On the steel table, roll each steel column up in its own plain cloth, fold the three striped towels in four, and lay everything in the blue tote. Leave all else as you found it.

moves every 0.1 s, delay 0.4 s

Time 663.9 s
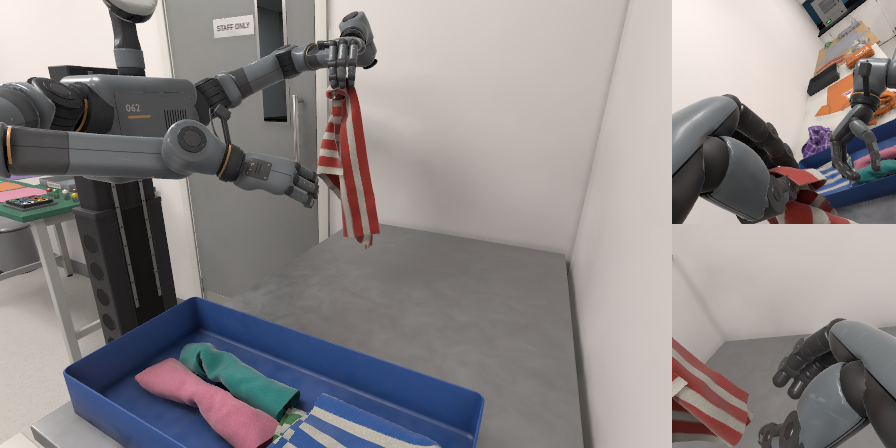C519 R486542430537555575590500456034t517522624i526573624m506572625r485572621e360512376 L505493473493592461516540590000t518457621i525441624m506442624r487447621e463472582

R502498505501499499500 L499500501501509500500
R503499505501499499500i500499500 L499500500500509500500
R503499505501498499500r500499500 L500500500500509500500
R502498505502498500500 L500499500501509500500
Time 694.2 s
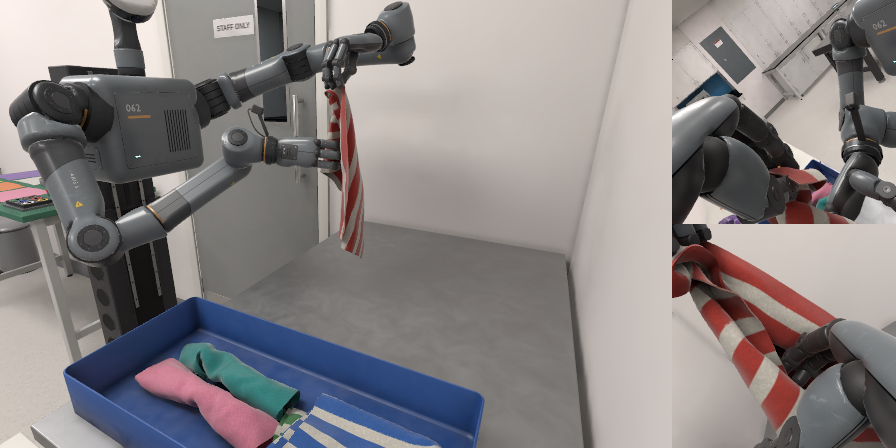C519 R501531479569517570571500430065t517506624i527588625m506588625r484588621e384568423 L503493474470593478574537556000t518457621i525441624m506442624r487447621e476475553

R500498501492500507500
R500497502492499507500e515485490
R500497502493499507500
R500498501493499507500
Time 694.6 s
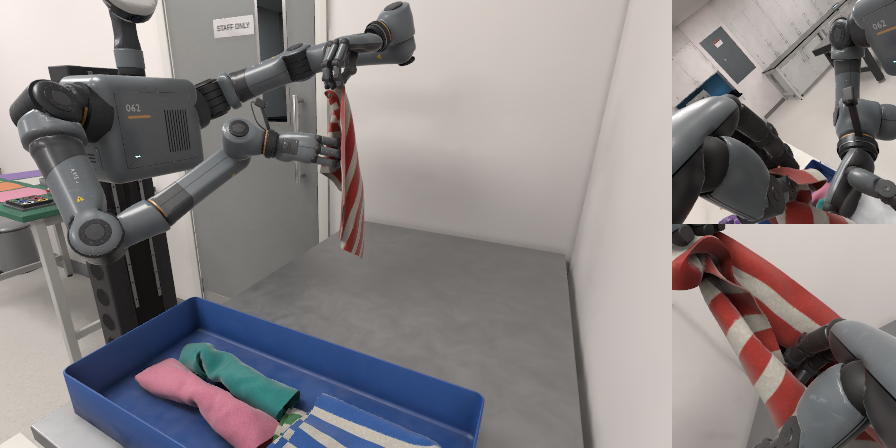C519 R501531479566530569572500431065t517506624i527588625m506588625r484588621e389564419 L503493473470593478574537556000t518457621i525441624m506442624r487447621e476475553

R500498501493499507500
R500497501492499507500
R500497501492500507500
R501498501493500507500
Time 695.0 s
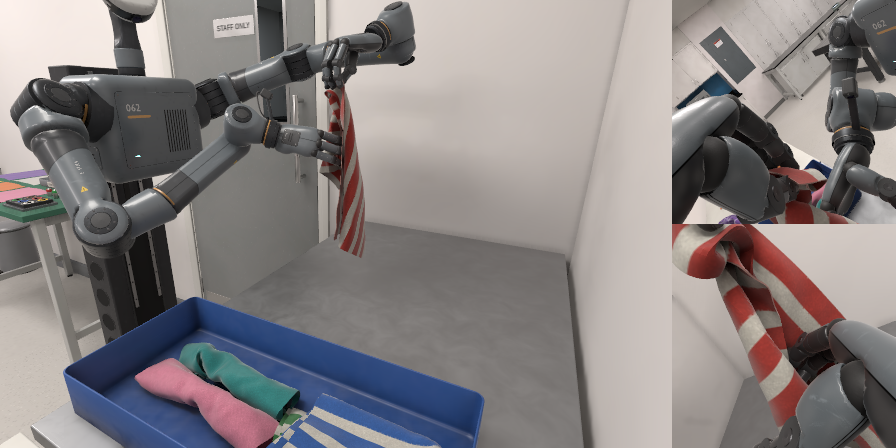C519 R501530480562542566573500431065t517506624i527588625m506588625r484588621e394559417 L503493474470593478574537556000t518457621i525441624m506442624r487447621e476475553

R501498502493499507500
R500498502493499507500
hold
R500499500498500501500
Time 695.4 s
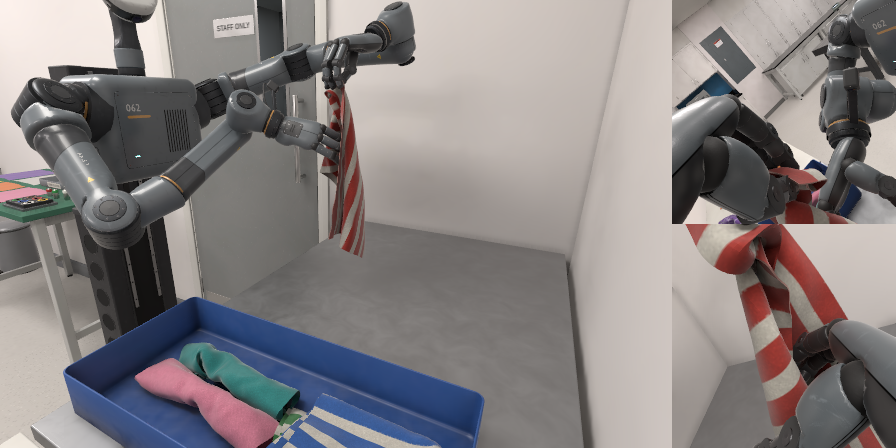C519 R501530480556557560573500432065t517506624i527588625m506588625r484588621e401553416 L503493474470593478574537556000t518457621i525441624m506442624r487447621e476475553

hold
hold
hold
hold
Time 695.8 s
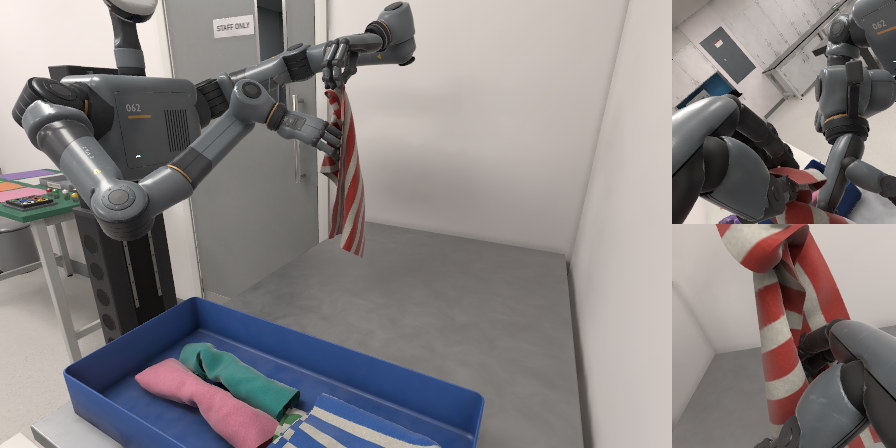C519 R501530481552564557574500433065t517506624i527588625m506588625r484588621e405550416 L503493474470593478574537556000t518457621i525441624m506442624r487447621e476475553

hold
hold
hold
hold
